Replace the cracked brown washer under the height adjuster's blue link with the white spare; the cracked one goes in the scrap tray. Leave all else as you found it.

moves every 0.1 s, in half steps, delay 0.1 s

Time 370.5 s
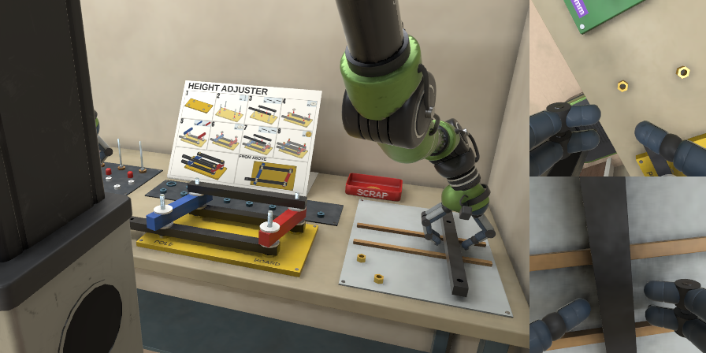C523 R603623455491600503405491529043t500469629i512529630m488529630e543534394 L400595475495600495573507568027t500522630i512478631m488478631e403552381

Rt500505500m500495500
Rt500505500i500495500m500495500
Rt500505500i500495500m500495500
Rt500505500i500495500m500495500
Rt500505500i500495500m500495500
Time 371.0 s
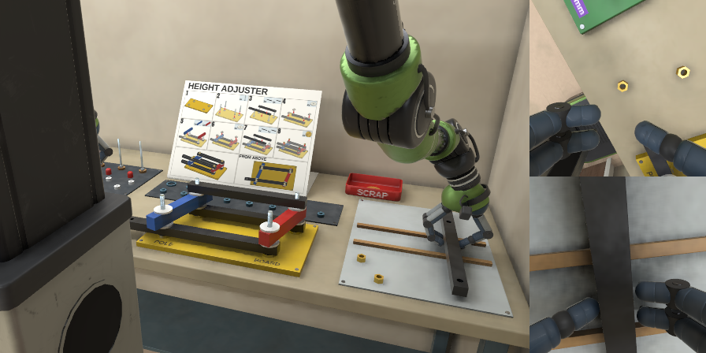C523 R603623455491600503405491529028t500477629i512522630m488522630e543534394 L400595475495600495573507568027t500522630i512478631m488478631e403552381

Rt500505500i500495500m500495500
Rt500499500i500495500m500495500
Rt500502498i500499499m500499499
Rt500508496i500496498m500496498
Rt500513493i500493496m500493496
R500496498t500513493i500492496m500492496
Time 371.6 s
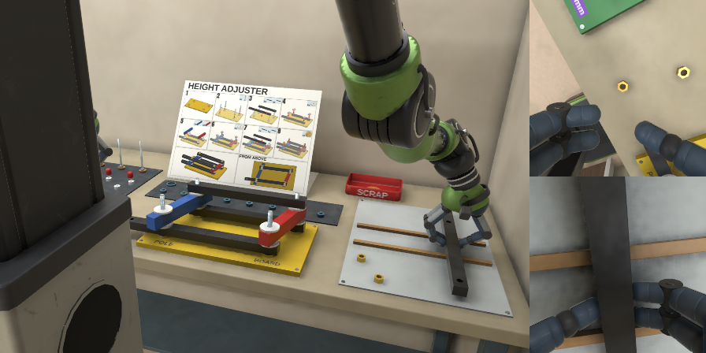C523 R603623455491600503405491529021t500480629i512518630m488518630e543534394 L400595475495600495573507568027t500522630i512478631m488478631e404552381

R498486498t500512493i500491496m500491496
R498472500
R498458500
R498452500
R498450498
